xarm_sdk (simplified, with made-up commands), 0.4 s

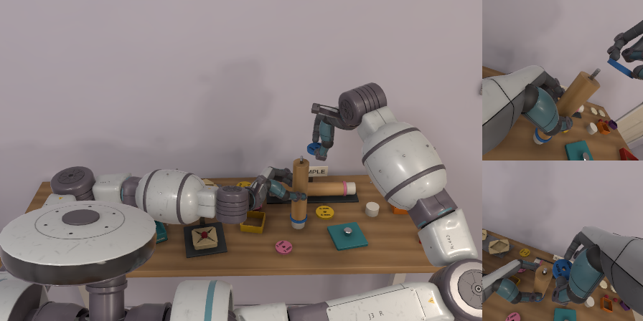R 662 -445 283, 2 26 -97, 100 0 2, 28, tips 24 26 134, 24 91 136, 9 56 79. L 656 -399 142, 17 -88 -45, -98 -18 -2, 36, tips 23 -29 153, 34 -85 154, 9 -86 154. Camera -388 -297 1015, 81 5 -59, 3 -100 -3
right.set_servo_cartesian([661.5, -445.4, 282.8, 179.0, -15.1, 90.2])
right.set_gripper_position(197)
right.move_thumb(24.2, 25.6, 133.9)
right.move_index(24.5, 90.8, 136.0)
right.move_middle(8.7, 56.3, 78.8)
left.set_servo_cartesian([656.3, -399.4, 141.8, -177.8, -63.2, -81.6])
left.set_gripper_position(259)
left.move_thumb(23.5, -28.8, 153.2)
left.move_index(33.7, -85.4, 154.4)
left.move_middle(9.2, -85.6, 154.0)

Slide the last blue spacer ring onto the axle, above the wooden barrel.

right.set_servo_cartesian([658.8, -422.0, 279.0, 179.1, -15.1, 90.1])
right.set_gripper_position(90)
right.move_thumb(26.1, 49.7, 124.8)
right.move_index(28.5, 66.7, 125.8)
right.move_middle(8.7, 56.4, 78.7)
left.set_servo_cartesian([656.8, -399.9, 138.7, -178.4, -63.0, -81.1])
left.set_gripper_position(152)
left.move_thumb(24.7, -65.8, 141.2)
left.move_index(31.4, -67.0, 149.3)
left.move_middle(8.0, -66.3, 146.9)
